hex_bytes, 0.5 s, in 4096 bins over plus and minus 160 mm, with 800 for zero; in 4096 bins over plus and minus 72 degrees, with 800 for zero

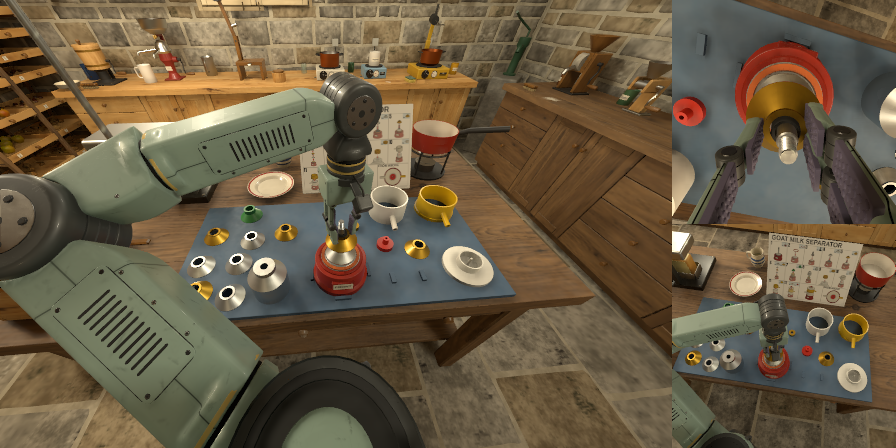R 13 347 333, -2 100 0, -94 -2 -35, 33. Base. Head -5 45. Camera 529, 0 71 71, 100 0 0

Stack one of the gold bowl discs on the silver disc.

7FF7FB9C2800800800FCF800800800800800
